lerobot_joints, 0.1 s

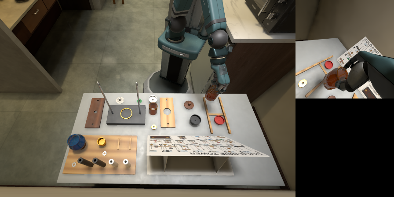R joints -46 9 117 16 0, 408 377 193, 0 1 -100, 70 71 1, 23, tips 15 20 124, 16 72 125, 6 45 63. Torso joints 486. Base. Camera 953 295 787, -46 -27 -85, -50 87 -1
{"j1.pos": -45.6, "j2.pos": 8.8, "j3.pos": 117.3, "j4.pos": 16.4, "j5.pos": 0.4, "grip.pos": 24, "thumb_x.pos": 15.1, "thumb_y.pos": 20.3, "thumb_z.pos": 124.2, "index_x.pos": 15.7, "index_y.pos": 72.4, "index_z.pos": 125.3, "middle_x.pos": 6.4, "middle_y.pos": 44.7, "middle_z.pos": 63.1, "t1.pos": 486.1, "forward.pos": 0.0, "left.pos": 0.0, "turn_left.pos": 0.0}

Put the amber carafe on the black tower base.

{"j1.pos": -39.4, "j2.pos": 4.8, "j3.pos": 121.2, "j4.pos": 16.9, "j5.pos": 0.0, "grip.pos": 8, "thumb_x.pos": 17.0, "thumb_y.pos": 38.9, "thumb_z.pos": 120.2, "index_x.pos": 17.6, "index_y.pos": 54.5, "index_z.pos": 121.2, "middle_x.pos": 6.4, "middle_y.pos": 44.7, "middle_z.pos": 63.0, "t1.pos": 486.1, "forward.pos": 0.0, "left.pos": 0.0, "turn_left.pos": 0.0}
